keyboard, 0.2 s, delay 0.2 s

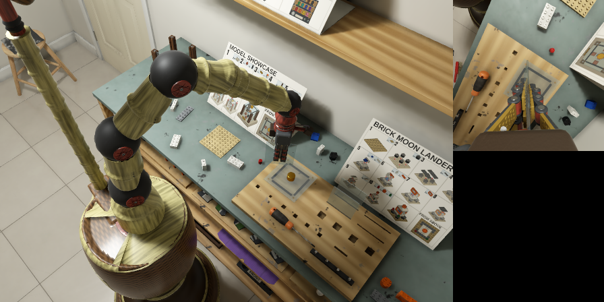R 185 1118 785, 2 100 -1, 16 0 99, 2. Base. Camera 1298, -1 81 59, 100 1 0

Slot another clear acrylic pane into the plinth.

> a37 r4 w40 q5 x2
